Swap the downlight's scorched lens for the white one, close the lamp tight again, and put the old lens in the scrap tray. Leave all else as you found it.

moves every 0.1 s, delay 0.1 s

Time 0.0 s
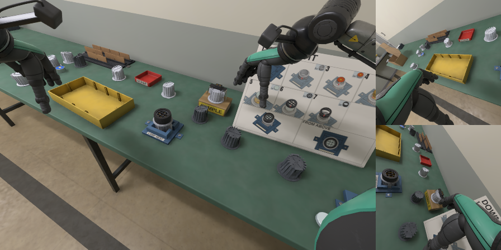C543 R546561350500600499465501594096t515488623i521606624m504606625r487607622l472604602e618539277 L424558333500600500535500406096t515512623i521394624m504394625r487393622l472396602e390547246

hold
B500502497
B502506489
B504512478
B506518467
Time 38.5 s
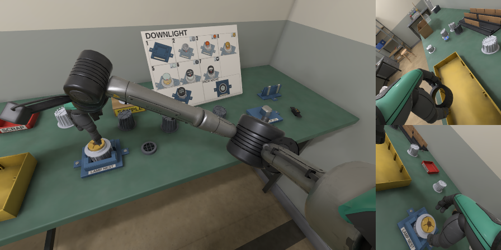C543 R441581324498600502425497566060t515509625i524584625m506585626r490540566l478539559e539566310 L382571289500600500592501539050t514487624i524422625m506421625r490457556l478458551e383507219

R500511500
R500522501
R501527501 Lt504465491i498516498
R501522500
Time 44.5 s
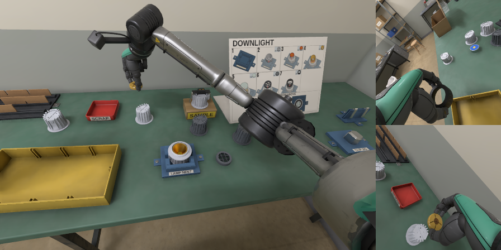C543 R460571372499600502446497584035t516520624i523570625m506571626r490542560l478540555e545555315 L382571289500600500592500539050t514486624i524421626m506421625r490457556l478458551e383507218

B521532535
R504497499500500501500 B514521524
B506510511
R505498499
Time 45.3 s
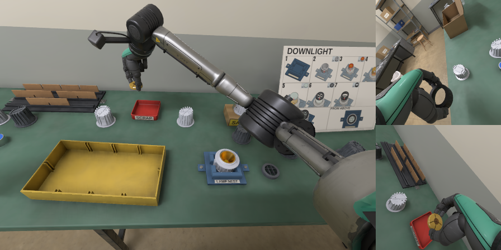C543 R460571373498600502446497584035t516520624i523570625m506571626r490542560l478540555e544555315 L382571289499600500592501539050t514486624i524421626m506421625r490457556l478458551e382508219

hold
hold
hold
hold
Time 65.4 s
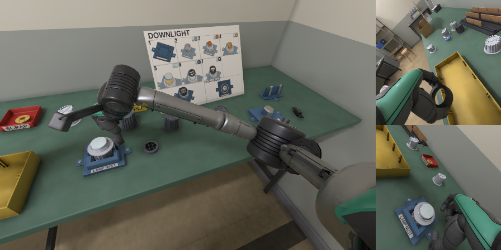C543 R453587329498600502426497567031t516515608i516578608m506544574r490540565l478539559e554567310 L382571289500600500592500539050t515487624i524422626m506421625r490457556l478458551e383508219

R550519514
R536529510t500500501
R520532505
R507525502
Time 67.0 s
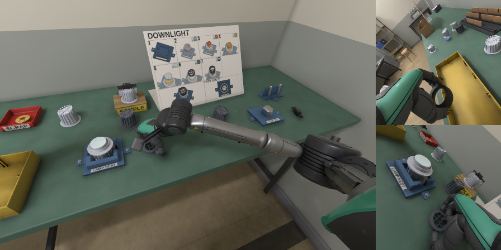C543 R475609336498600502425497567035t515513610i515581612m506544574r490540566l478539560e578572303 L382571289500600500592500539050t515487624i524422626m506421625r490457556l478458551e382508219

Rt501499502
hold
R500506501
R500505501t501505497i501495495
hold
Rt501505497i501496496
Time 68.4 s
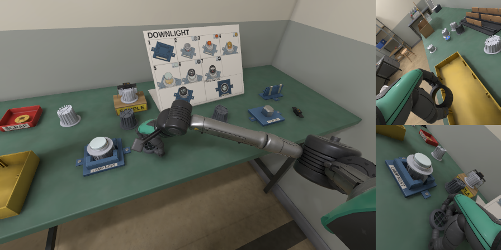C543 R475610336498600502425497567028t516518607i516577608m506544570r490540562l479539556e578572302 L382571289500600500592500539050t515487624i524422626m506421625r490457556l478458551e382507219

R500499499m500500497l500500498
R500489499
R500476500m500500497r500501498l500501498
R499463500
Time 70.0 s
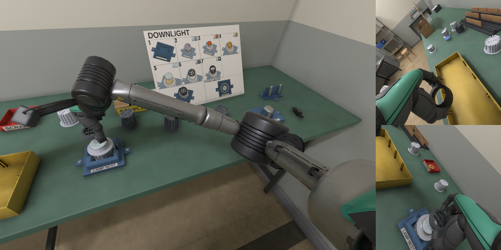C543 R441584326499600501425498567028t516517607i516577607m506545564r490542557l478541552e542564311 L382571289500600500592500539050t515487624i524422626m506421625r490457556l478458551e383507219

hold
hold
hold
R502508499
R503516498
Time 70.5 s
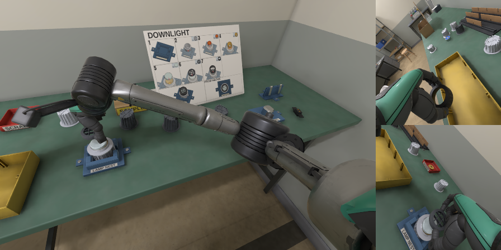C543 R441584326498600502425497567028t516517607i516577607m506545564r490542557l478541552e542564311 L382571289500600500592500539050t515487624i524422626m506421625r490457556l478458551e383507219

R503521498
R502518498
R502515499
R501510500t500503499i501496499
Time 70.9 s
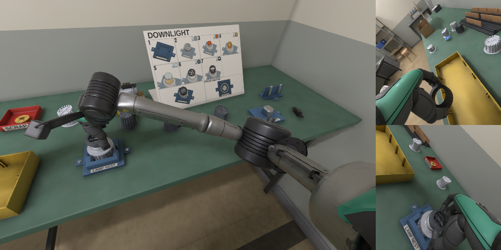C543 R442591326498600502425498567028t516517607i516577607m506545564r490542557l478541552e544567310 L382571289500600500592500539050t515487624i524422626m506421625r490457556l478458551e383507219

R500505500t500501500i500499500
R500502500t500499500i500501500
Rt500498500
Rt500498501i500501502
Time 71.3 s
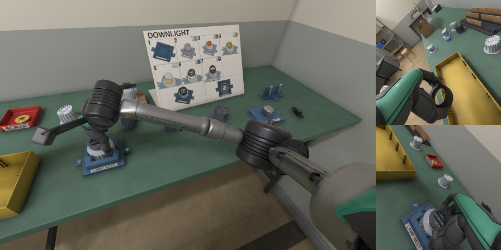C543 R442594326498600502425497567029t516517607i516578608m506545564r490542557l478541552e545568309 L382571289500600500592500539050t515487624i524422626m506421625r490457556l478458551e383507219

Rt499497502i499502503
Rt499496504i499504506
Rt499496504i499503503m500500502r500499501l500499501
Rm500499505r500499502l501498503
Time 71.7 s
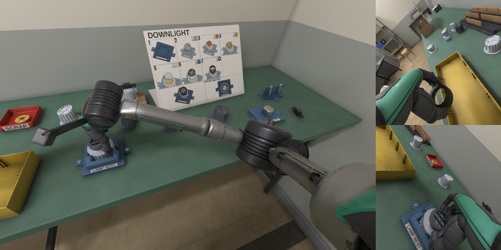C543 R442594326498600502425498567034t515514609i515581611m506545564r490542557l478541552e545568309 L382571289500600500592500539050t515487624i524422626m506421625r490457556l478458551e383507219

Rm500499507r500498507l501498506
Rm500499507
hold
Rm500500503r500500502l500500502
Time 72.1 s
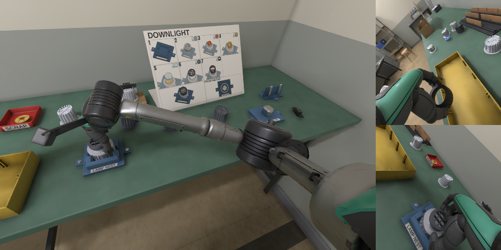C543 R442594326498600502425497567037t515511612i515582612m506544571r490540563l479539557e545568309 L382571289500600500592500539050t515487624i524422626m506421625r490457556l478458551e383507219

Rr500500502l500500502
hold
hold
R500488500
R502477500500501500500e496493503 L500500500500500499500
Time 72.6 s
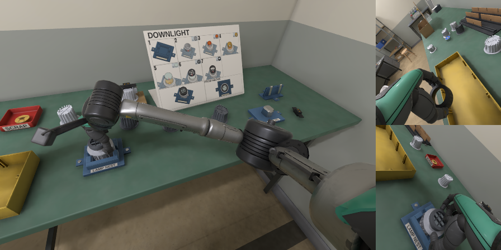C543 R442594326498600502425498567037t515511612i515582612m506544574r490540566l479539559e545568309 L382571289500600500592500539050t515487624i524422626m506421625r490457556l478458551e383507219

R508467502500502500500e500490505
R518468504500503500500e508490506 L502500501
R533474509500505500500e522493506 L511500506
R546483513500507500500e535497503 L522501513
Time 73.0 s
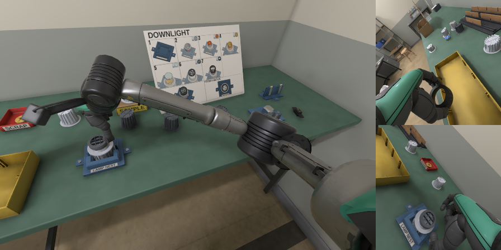C543 R447582327498600502428497569037t515511612i515582612m506544574r490540566l479539559e546565311 L383571289501600500592500539050t515487624i524422626m506421625r490457556l478458551e383507219

R554489516500508500500e542499500 L535502522
R555490516500508500500e544497497 L544502528
R555491515499508499500e544496495 L548504530
R554490515499509499500e544494493 L548504531
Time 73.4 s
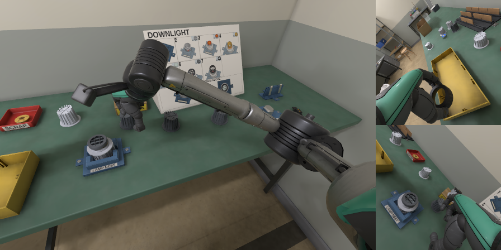C543 R468577333498600502436497576037t515511612i515582612m506544574r490540566l479539559e561564311 L397572298500600500592500539050t515487624i524422626m506421625r490457556l478458551e387504230

R554490515500509499500e544493491 L548504531
R554490515500508499500e544492488 L548503531
R554490515500508500500 L548504530
R554491515500508500500 L548504530501501500500
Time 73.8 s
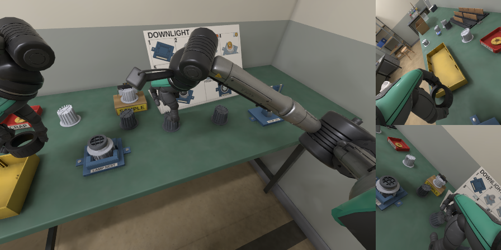C543 R490573339499600502445497584037t515511612i515582612m506544574r490540566l479539559e579561308 L417574311500600500592500539050t515487624i524422626m506421625r490457556l478458551e399503248

R554491515500508499500 L548504530
R554490515500508499500 L546503529
R553490515500509500500 L538503524e535505524
R551490514499508500500 L528502517e527503516
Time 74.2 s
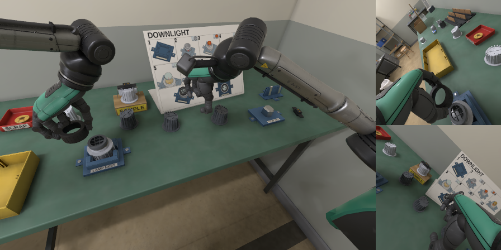C543 R512569345499600503455497589037t515511612i515582612m506544574r490540566l479539559e597555299 L436576323500600500592500538050t515487624i524422626m506421625r490457556l478458551e414506263

R542491511499507500500 L515500509
R531493508500505499500
R516497504
R506499502
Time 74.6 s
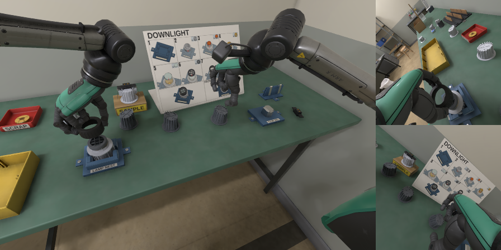C543 R528566350499600502463497593037t515511612i515582612m506544574r490540566l479539559e609547290 L441576327500600500592500538050t515487624i524422626m506421625r490457556l478458551e421507267

R501500500500500500500 L499500500
hold
hold
hold
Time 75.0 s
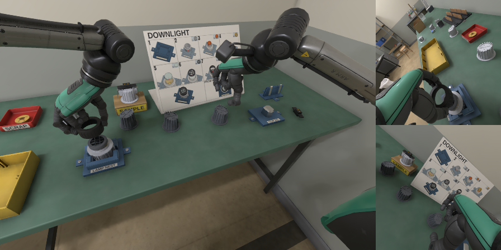C543 R528566350499600503463497593037t515511612i515582612m506544574r490540566l479539559e610545289 L441576327500600500592500538050t515487624i524422626m506421625r490457556l478458551e421507267

L500509500t502466491i499515497
L500519500
L501524499
L501522499
L500518500
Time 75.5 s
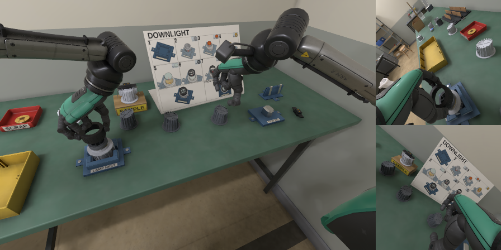C543 R528566350499600502463497593037t515511612i515582612m506544574r490540566l479539559e610545289 L441583327500600500592500538050t514486624i524422625m506421625r490457556l478458551e421510268

L500515500
L500512500
L500511499
L500508500
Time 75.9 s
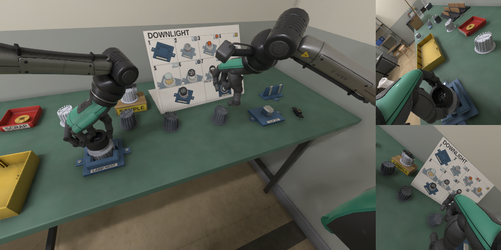C543 R528566350499600503463497593037t515511612i515582612m506544574r490540566l479539559e610545289 L442589327500600500592500538050t514486624i524422625m506421625r490457556l478458551e421514270

L500503500
hold
R499500501
Lt504465492
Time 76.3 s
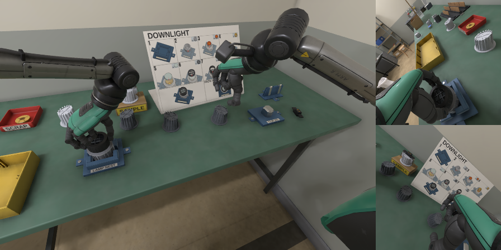C543 R528566350499600503463497593037t515511612i515582612m506544574r490540566l479539559e610545289 L441591327500600501592500538050t514487624i524422625m506421625r490457556l478458551e421515270

hold
L500502500500510500500
L499502500500527500500e491487491
L499503501500544500500
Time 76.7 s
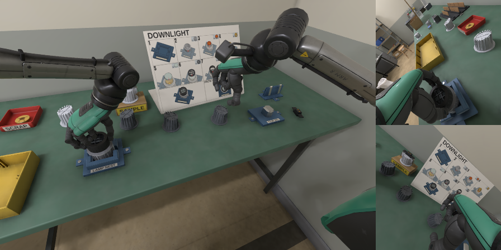C543 R528566350499600502463497593037t515511612i515582612m506544574r490540566l479539559e610546289 L442591327500600501594500535050t514487624i524422625m506421625r490457556l478458551e420514270

L499503501500554500500
L498502500500559500500e467485473
L498503500500560500500
L498503500500560500500e464492466
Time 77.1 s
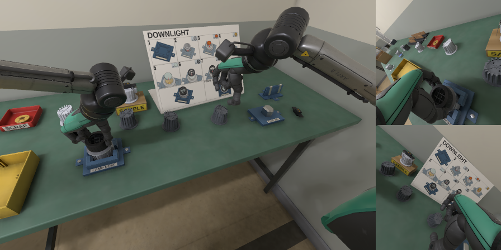C543 R528566350499600503463497593037t515511612i515582612m506544574r490540566l479539559e610546289 L441590327501600500594500467050t514487624i524422625m506422625r490457556l478458551e411507262

L498503500500560500500
L499503500500560500500e460511462
L499503500500560500500
L498503499501556500500
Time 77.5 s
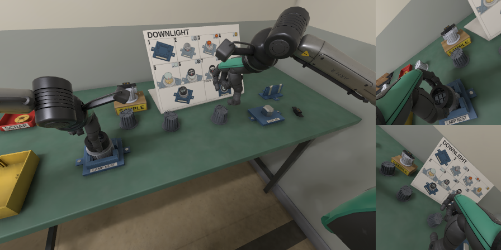C543 R528566350499600503463497593037t515511612i515582612m506544574r490540566l479539559e610546289 L442590327501600499540499408050t516487624i524422625m506422625r490457556l478458551e396507248

L498503499501547500500
L498503499501540500500
L498503500501537500500e490518493
L498502500501536500500e488534494
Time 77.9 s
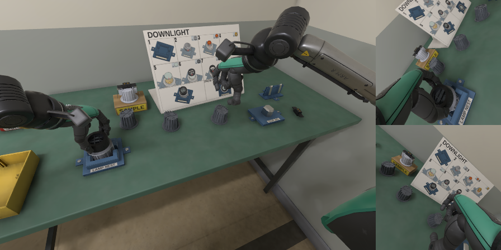C543 R528566350499600503463497593037t515511612i515582612m506544574r490540566l479539559e610545289 L442590326500600499473499404050t517487624i524422625m506422625r490457556l478458551e388511239

L498502500500536500500e489540498
L497502499500538500500
L497502499500543499500t500465491
L498502500500548499500
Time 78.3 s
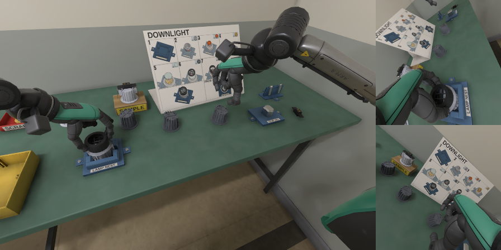C543 R528566350499600503463497593037t515511612i515582612m506544574r490540566l479539559e610546289 L441591326499600500430499428050t517487624i524422625m506422625r490457556l478458551e385525238

L498502500500553499500
L498502500501557499500e525515538
L498502500501560499500
L498502501501561500500
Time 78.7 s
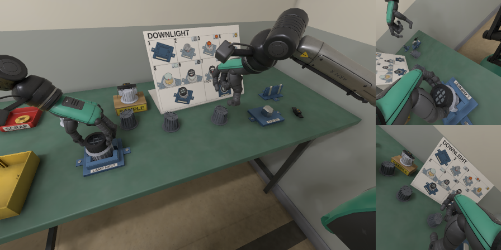C543 R528566350499600503463497593037t515511612i515582612m506544574r490540566l479539559e610546289 L441591326500600500400500491050t516486624i524421625m506421625r490457556l478458551e390533249

L498502501500557500500e545503542
L498502501500552501500t500468493
L498502501500537501500t500484498i499507500m500509498
L499502501500519501500t501500500i500499500m500501500
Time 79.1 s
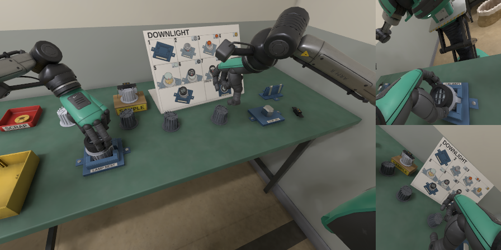C543 R528566350499600503463497593037t515511612i515582612m506544574r490540566l479539559e610546289 L441591326501600500423500564050t515486624i524421625m506420625r490457556l478458551e407535265

Lt501501500m500499500
Lt500502500i500499500m500499500
L498501500500501500500t500502500i500499500m500499500
Lt500503500i500498500m500498500
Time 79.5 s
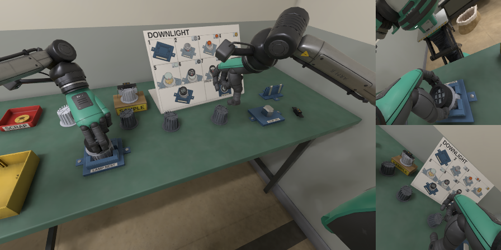C543 R528566350499600503463497593037t515511612i515582612m506544574r490540566l479539559e610546289 L441591326500600500435500576055t516488624i525418625m506418625r490457556l478458551e411535268

Lt500509500i500491500m500492500r500502503l500501503
Li499489500m500489500r500502507
L500499500500499500500t499505500i499493500m500491500r500500505l501502506
L501499500500485500500i499500500m500499500r500500503l501501504
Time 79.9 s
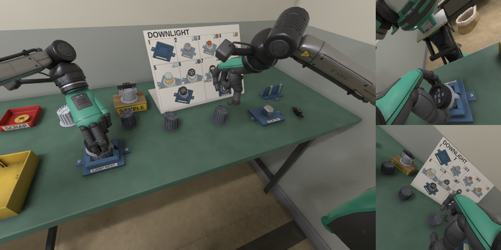C543 R528566350499600502463497593037t515511612i515582612m506544574r490540566l479539559e610546289 L441591326501600500435500576069t516495624i524410625m506411625r490459559l478459553e411535268

L501499500500467500500m500503500r500500502l500500503e473498481
L500499499499452500500r500500502l500500502
L499499499499445500500i500501500r500500502e457496461
L500499499500441499500r500500502
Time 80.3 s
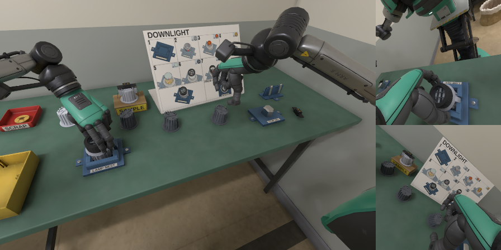C543 R528566350499600502463497593037t515511612i515582612m506544574r490540566l479539559e610545289 L441591326499600500411500546071t515496624i524410625m506410625r490459563l478460558e402535261

L501499500500440499500l500500501e462490454
L501499500500441499500
L501499500500444500500r500501501e479479465
L501499500501449500500e488471474
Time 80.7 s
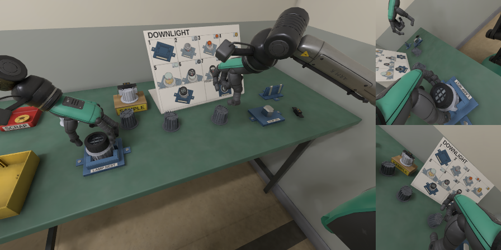C543 R528566350499600502463498593037t515511612i515582612m506544574r490540566l479539559e610546289 L441591327499600499406499467071t515496624i524410625m506410625r490459565l478460559e388531245

L501499500501455500500r500501501
L501499499501460499500
Re500499500 L501500499500461499500e501485496
Re500498500 L501500500500461499500e500501500
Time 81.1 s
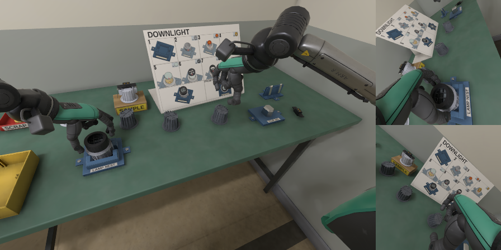C543 R528566350499600502463497593037t515511612i515582612m506544574r490540566l479539559e610545289 L441591326499600500445500417071t515496624i524410625m506410625r490460566l478460559e385520237

L500500501500460500500e499514504
Re500502500 L499500501500456500500e504516512
L499499501500450500500
L500500501500444501500
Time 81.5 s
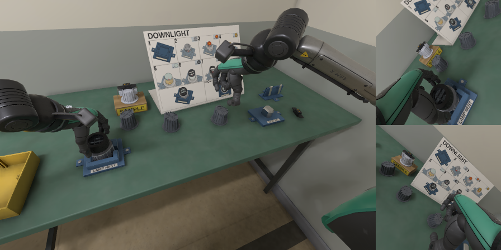C543 R528566350499600503463497593037t515511612i515582612m506544574r490540566l479539559e610545289 L441591327501600499497499400071t515496624i524410625m506410625r490460566l478460559e385523239

L500499501500441501500e528498540
L501500500500440501500
L500500500499441501500e539495541
L500500499499441500500
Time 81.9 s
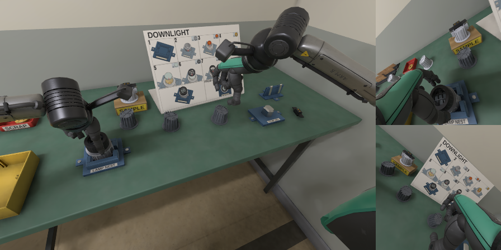C543 R528566350499600503463497593037t515511612i515582612m506544574r490540566l479539559e610546289 L441591327501600501570500428071t515496624i524410625m506410625r490460566l478460559e395523253

L500499500499440500500e541498533
L501501499498442500500e542491528
L501499499498447500500e539490523
L501498499499460500500t500495500i500505500m500505500
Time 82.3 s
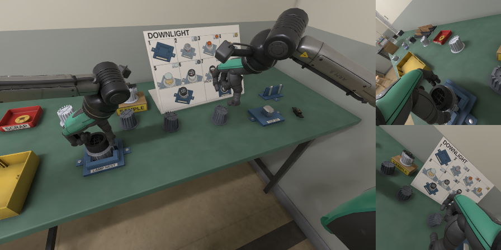C543 R528566350500600503463497593037t515511612i515582612m506544574r490540566l479539559e610546289 L441592327501600501600499502071t515496624i524410625m506410625r490460566l478460559e411522266

L500499499499478500500
Li500505500m500505500
L500500500500499500500t500496500i500505500m500505500
Lt500496500i500505500m500505500
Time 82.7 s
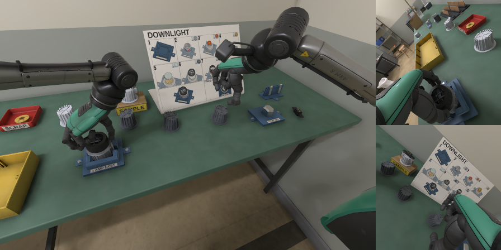C543 R528566350499600503463497593037t515511612i515582612m506544574r490540566l479539559e610546289 L441591326500600500592500538062t515492624i524415625m506415625r490460566l478460559e417522270

Lt500496500i500505500m500505500
Lt500496500i500505500m500505500
Lt500501500i500505500m501500500
Lt500495500i500502500m500502500
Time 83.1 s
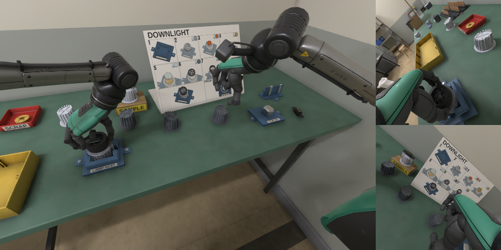C543 R528566350499600502463497593037t515511612i515582612m506544574r490540566l479539559e610546289 L441591327500600500592500538054t515489624i524420625m506419625r490460566l478460559e417522270

Lt501482498i499507499m500507498r500499498l501500498
Lt502469494i499512498m499514497r500500497
Lt503466492i499515497m500515496l501500497
L501499499t503466492i499518497m500518496r500500497
Lr500500497l501500498
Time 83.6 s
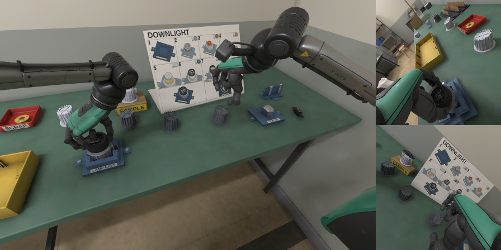C543 R528566350499600502463497593037t515511612i515582612m506544574r490540566l479539559e610546289 L441591327500600500592500538050t515486624i524422625m506420625r490460563l479460557e417522270

Ll500500498
Lt502466491r500500497l500500498
hold
L500500500500502500500m499517495r500499497l500499498
L500500500500516500500
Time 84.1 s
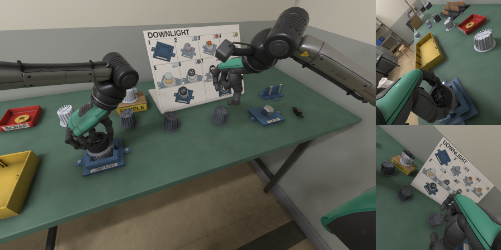C543 R528566350499600502463497593037t515511612i515582612m506544574r490540566l479539559e610546289 L441591326500600500592500538050t515486624i524422626m507421625r490460560l479460554e417522270

L500500500500534500500e485487489
L500500500501549500500r500499498l500499498
L500500500501556500500e470483476
L500501500500558500500
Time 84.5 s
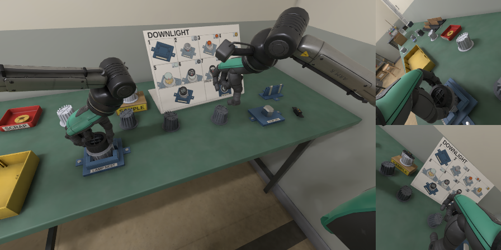C543 R528566350499600502463497593037t515511612i515582612m506544574r490540566l479539559e610546289 L441591327500600500600500499050t515487624i524423626m506421625r490459557l478459552e412518266

L499501500500559500500r499499499e465490468
L499501500500559500500
L499501499500559500500e464499460
L499501499500559499500
